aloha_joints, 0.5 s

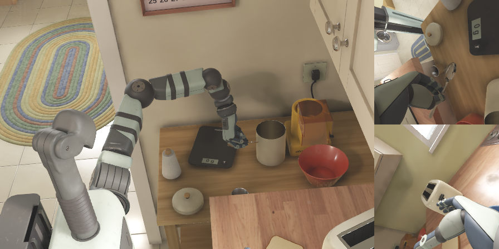R joints 143 66 45 142 8 30 48, 466 -89 358, 36 93 12, 86 -28 -42, 81, tips 13 -10 103, 18 89 104, 3 90 105, -11 90 102. L joints 152 67 20 76 65 -49 134, 466 493 181, 70 -1 -71, 49 73 48, 0, tips 12 -35 104, 20 -46 104, 5 -45 105, -8 -36 47. Torso joints 669. Camera 381 -739 1337, -6 76 -65, 99 -1 -10
[2.651, 1.165, 0.354, 1.318, 1.135, -0.850, 2.344, 0.00, 0.012, -0.035, 0.104, 0.020, -0.046, 0.104, 0.005, -0.045, 0.105, -0.008, -0.036, 0.047, 2.502, 1.144, 0.778, 2.479, 0.139, 0.519, 0.846, 1.00, 0.013, -0.010, 0.103, 0.018, 0.089, 0.104, 0.003, 0.090, 0.105, -0.011, 0.090, 0.102, 0.669]

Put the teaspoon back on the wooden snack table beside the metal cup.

[2.414, 1.051, 0.390, 1.380, 1.166, -0.856, 2.585, 0.00, 0.012, -0.052, 0.096, 0.018, -0.039, 0.102, 0.004, -0.037, 0.100, -0.008, -0.036, 0.047, 2.502, 1.145, 0.778, 2.479, 0.138, 0.518, 0.845, 1.00, 0.013, -0.010, 0.103, 0.018, 0.089, 0.104, 0.003, 0.090, 0.105, -0.011, 0.090, 0.102, 0.669]
